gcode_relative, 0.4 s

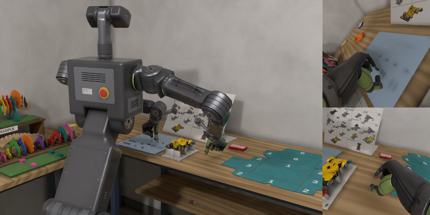R 334 -375 47, 27 44 -86, 95 -29 15, 17, tips 15 24 124, 15 70 125, 7 44 74, -10 40 66, -21 39 60. L 393 -37 36, 1 0 -100, -62 -79 -1, 17, tips 17 -25 106, 17 -70 108, 6 -44 74, -10 -40 67, -21 -39 60. Base. Camera -1293 -907 664, 87 43 -23, 44 -90 0

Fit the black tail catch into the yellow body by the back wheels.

T2 G91 G1 X6.9 Y25.7 Z-15.5 A-0.3 B-0.2 C22.3 S17.2
